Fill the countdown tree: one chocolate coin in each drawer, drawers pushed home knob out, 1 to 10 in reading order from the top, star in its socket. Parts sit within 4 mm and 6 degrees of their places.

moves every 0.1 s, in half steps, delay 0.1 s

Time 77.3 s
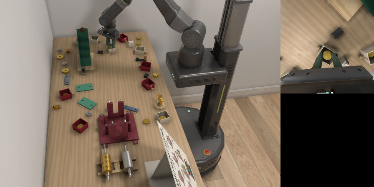C542 R459768659500600500418500557030e502633628

R502502498
hold
hold
hold
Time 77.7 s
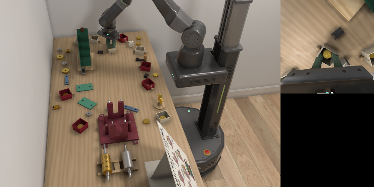C542 R459769659500600500418500557032e501634628

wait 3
R502496498500492500500
R502496498500482500500
R502494498500464500500
R502494498500446500500
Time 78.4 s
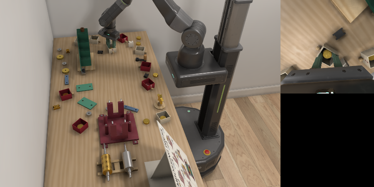C542 R459769659500600500413500549032e501634628

R500496498500434502500
R500498498500428502500
R502498498500428500500
R502498498500428500500
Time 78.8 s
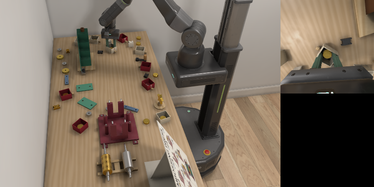C542 R458768659500600500400500501032e501633628

R502498498500426500500
R502498500502428500500
R502500500502432500500
R502502498500438500500
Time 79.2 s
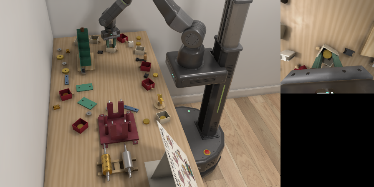C542 R459768659500600500414500449032e501633628

R502502498500454500500
R502500498500474500500
R502500498500490502500
hold
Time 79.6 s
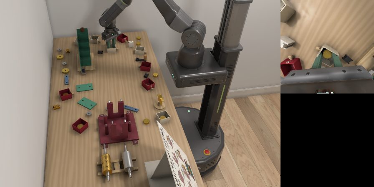C542 R459769659500600500432500426032e501634628

R500498498500500500500
hold
hold
R502498498500500500490
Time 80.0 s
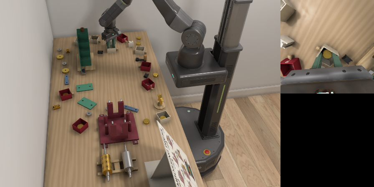C542 R458769659500600500433500426032e501634628

hold
hold
hold
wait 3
R502492500
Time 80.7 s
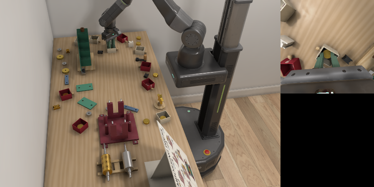C542 R458769659500600500433500426022e501634628

R502482500
R502466498
R504452499500502502500
R510448500500512502500
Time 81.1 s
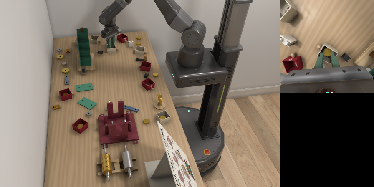C542 R458764659500600500433500426022e503631627

R520454504500524500523
R533472509500542500500
R546486514500560500500
R554492516500570500500
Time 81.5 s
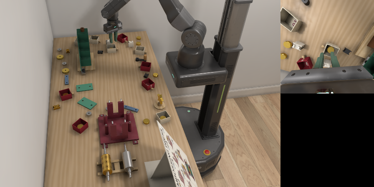C542 R464756661499600500417499445022e509625627

R556496514500572500500
R556498514500574500500
R556498516500574500500
R555498518500574498500
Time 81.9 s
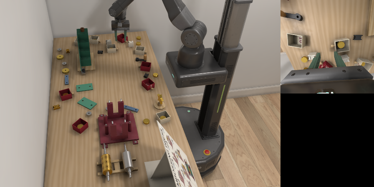C542 R475756664499600500400499497045e515621629

R553500520500574498500
R550504523500574500500
R552508526500574500500
R550510525500574500500
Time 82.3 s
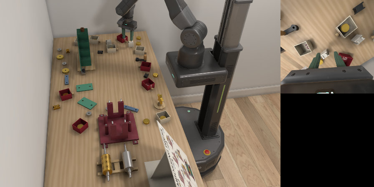C542 R486756670500600500414500550045e520619632

R549508527500574500500
R549508527500572500500
R547510527500570500500
R540516521500560498500
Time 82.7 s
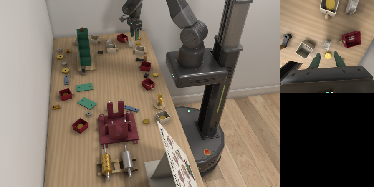C542 R497759676499600500453500588045e523619638

R531520515500546498500
R519518508500528500500
R507514504502512500500
hold
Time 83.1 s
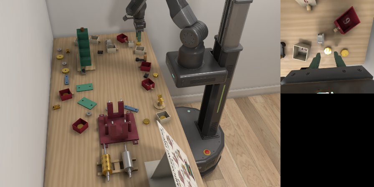C542 R502763679500600500481500598045e523621643

R500502498500500500500
hold
R502498498
R502500498
R502508500
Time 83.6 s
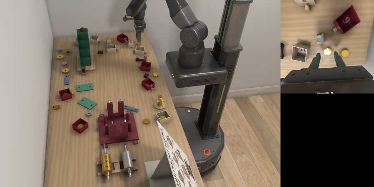C542 R502763679500600500482500598045e523622643

R500516500
R500526500
R500534500
R500528500
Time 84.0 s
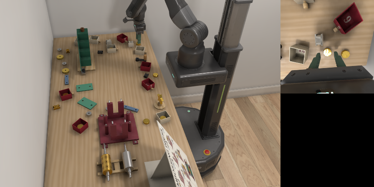C542 R502767679500600500482500598045e521624645

R500516498
hold
R502500498
hold
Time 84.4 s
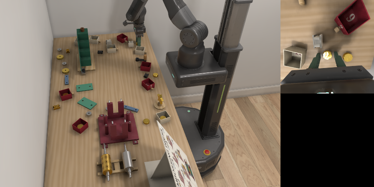C542 R502772679500600500482500598045e518627647

R500498500500500500482
hold
hold
hold
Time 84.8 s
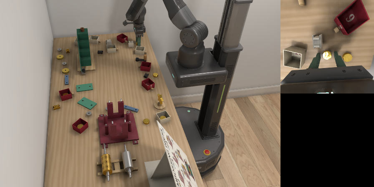C542 R502771680500600500482500598044e518627647

hold
hold
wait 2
R502492498
R502484502
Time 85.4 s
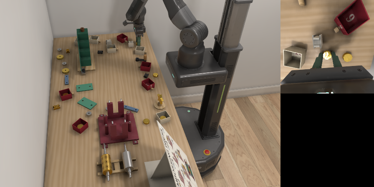C542 R502771680500600500482500598030e518627647

R497468516
R486458528500502500500
R464456535500504500500
R438462538500506500500
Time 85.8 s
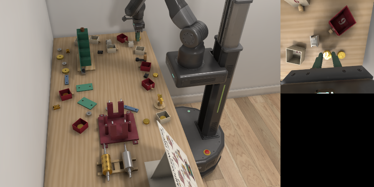C542 R500764684500600500483500598030e521624646

R415472530500506500500
R403482520500504500500
R416492510502504500500
R439502507
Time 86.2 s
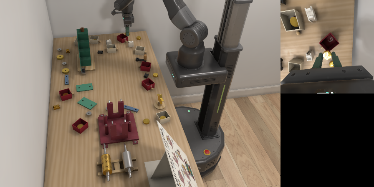C542 R481759690500600500486500599030e517627645

R469508503
R487508501
hold
R502500498
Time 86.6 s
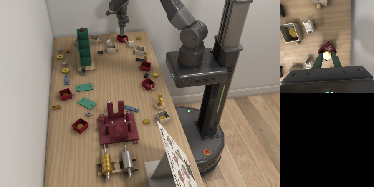C542 R474761691500600501487499599030e513630645

hold
hold
R502500498
R502504498
R502510498
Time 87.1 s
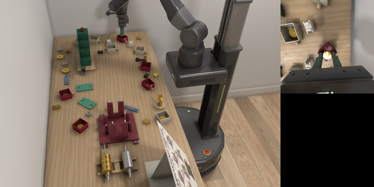C542 R475761691500600501487499599030e513631645

R502512500500502500500
R502514500
R502516498
R502520498
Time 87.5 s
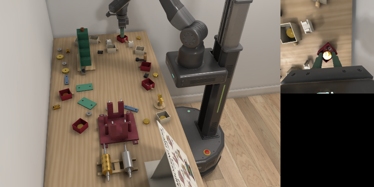C542 R475764691500600501488499599030e511632647

R502522498
R502516498
R502510498500500500505
hold
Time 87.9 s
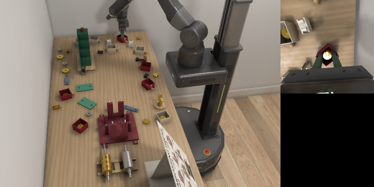C542 R475768691500600501488499599030e509635648

hold
hold
hold
hold
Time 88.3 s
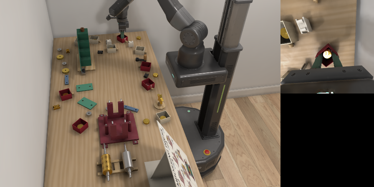C542 R475769691500600501488500599032e509635648

R500496498500496500500
R502496498500488500500
R502496498500472500500
R502494498500456500500
R502496498500444500500
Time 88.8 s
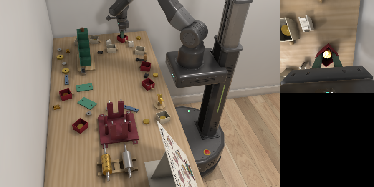C542 R475769691500600500477500597032e509635648

R502498498500436500500
R502500498500438500500
R502500500500448502500
R502502498500466502500
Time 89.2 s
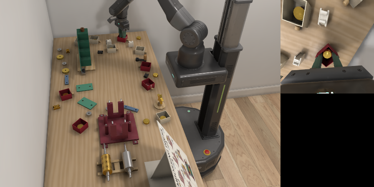C542 R475768691500600500438500578032e509635648

R500502498500482500500
R500500498
hold
hold
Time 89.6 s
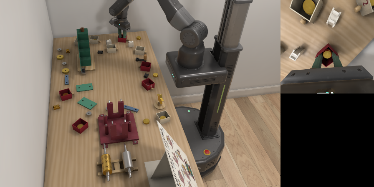C542 R475769691500600500425500566032e509635648

R502498498500500500490
hold
hold
hold
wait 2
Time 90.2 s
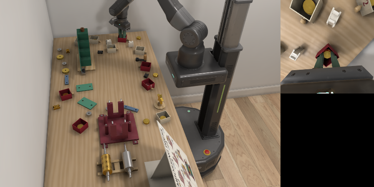C542 R475769691500600500425500566022e509635648

R502494498
R502488498
R502474498
R502456498
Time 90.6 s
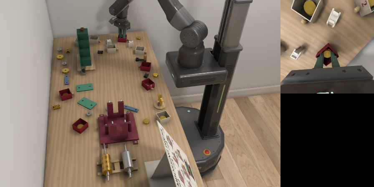C542 R475767691500600500425500566022e510635648

R514450501500502500500
R536456506500506500500
R565474512500508500524
R596494519500512500500
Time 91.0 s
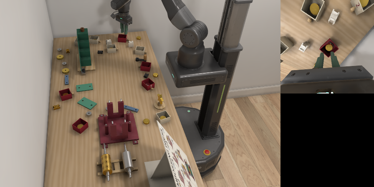C542 R480758692500600500427500568022e515629646

R604510521500514500500
R592520518500514500500
R565522512500510500500
R536518506
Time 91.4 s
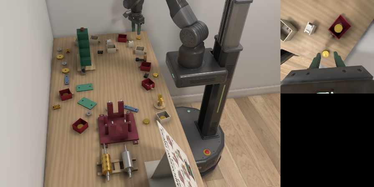C542 R500761696500600500434500575046e524625651

R514512501
hold
hold
hold
hold
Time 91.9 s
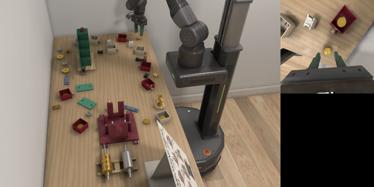C542 R503763697500600500434500576046e525626653

hold
R500500498
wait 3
R500508498
R500518498
R500528498
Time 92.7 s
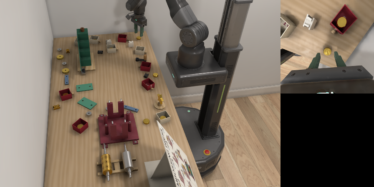C542 R503765697500600500434500576046e524627654

R500532498
R500526498
R502516498
hold
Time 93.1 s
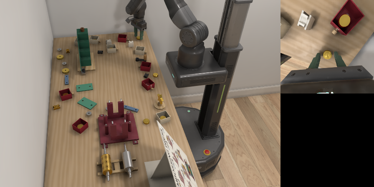C542 R503771697500600500434500576046e521631656

hold
R500500498500500500481
hold
hold
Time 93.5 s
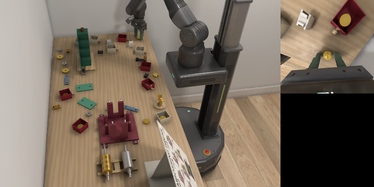C542 R503772697500600500434500576046e521631657

hold
hold
hold
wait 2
R502490500
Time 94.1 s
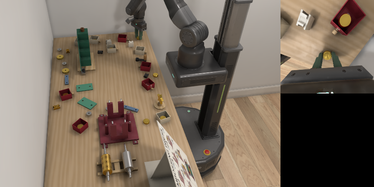C542 R503772697500600500434500576030e521631657

R502482502
R499470512
R497460522500498500500
R499466524
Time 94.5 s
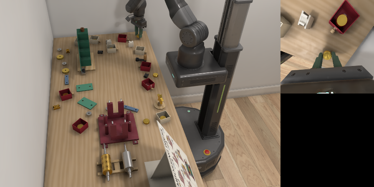C542 R502767699500600500434500575030e522629656

R500478518
R500490508
R500494502502498500500
R500498500
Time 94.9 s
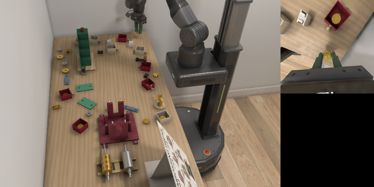C542 R502763702500600500434500575030e525628656

hold
B500501500
B498507500
B494517500
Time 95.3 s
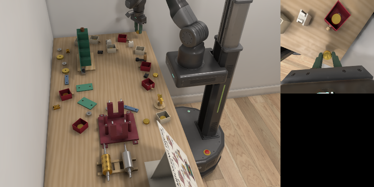C542 R502763702500600500433500574030e525628656

B489530499
B485541499
B482550499
B480555499
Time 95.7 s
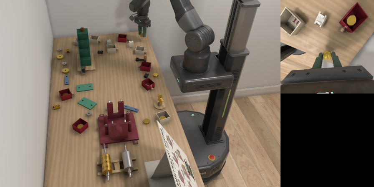C542 R510763689500600500433500574030e532627645

B479559499
B479559499
B480556499
B482550499
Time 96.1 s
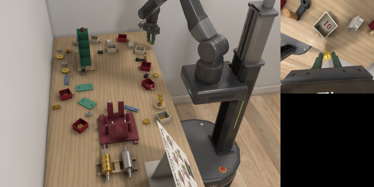C542 R524763666500600500433500575030e545627622

B485543499
B488533500
B492521500
hold
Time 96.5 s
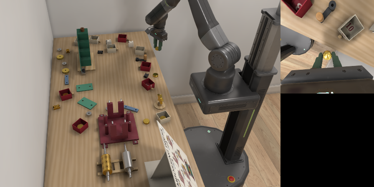C542 R534763651500600500434500575030e556628605

hold
hold
hold
hold
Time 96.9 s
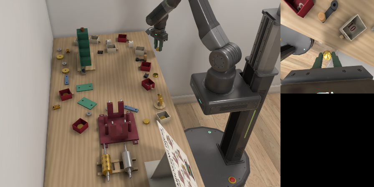C542 R534763651500600500434500575030e557628604

R492494498
R477490501
R452482506500498500500
R427474506
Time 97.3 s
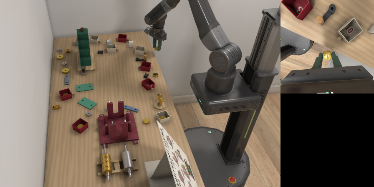C542 R531762651500600500434500575030e556628603

R410474509500498500500
R406482508500496500500
R421498507
R443512506
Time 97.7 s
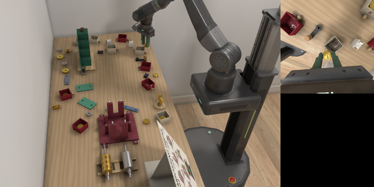C542 R511757653500600500432500573030e549631601

R471516504
R490512500
hold
hold
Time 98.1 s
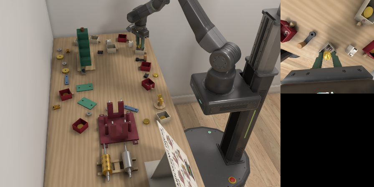C542 R505761654500600500432500573030e544636601

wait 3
R504498501
hold
R502498498
hold
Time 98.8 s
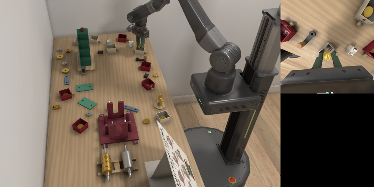C542 R505761654500600500432500573030e544636602

hold
R502500498
R502502498
R502508498
R500514498
R500516498
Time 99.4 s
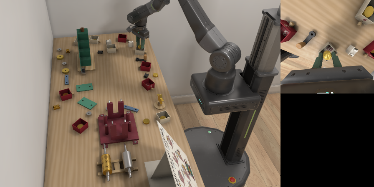C542 R505762654500600500432500573030e544636602

R500516500
R502518500
R502522498
R502526498
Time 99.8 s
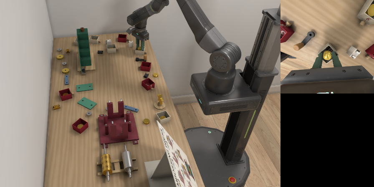C542 R505765654500600500432500573030e543638603

R502528498502500500504
hold
hold
R502496498
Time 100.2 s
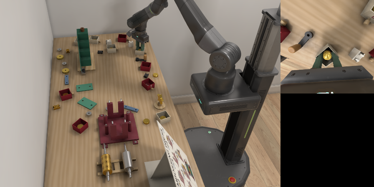C542 R505769654500600500432500573032e541641604

hold
hold
R502498500500500500490
hold
hold
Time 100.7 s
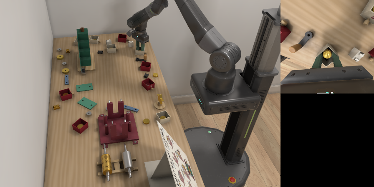C542 R505769654500600500432500573032e541641604

hold
R500498498
hold
hold
R503492497
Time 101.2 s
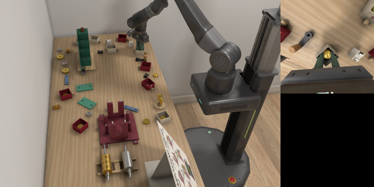C542 R505769654500600500432500573022e541641604

R503482497
R503466497
R505452495
R508444483
